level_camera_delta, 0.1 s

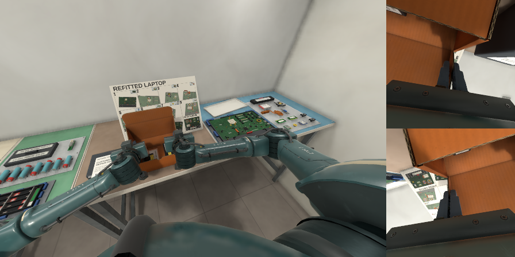R -79 397 433, -27 37 89, -96 -2 -28, 2. L -256 402 373, -35 41 84, -91 4 -40, 8. Base. Head -20 40. Camera 521, 0 64 77, 100 0 0

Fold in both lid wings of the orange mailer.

R503515495515498504498 L500512494514502506507 B500500500
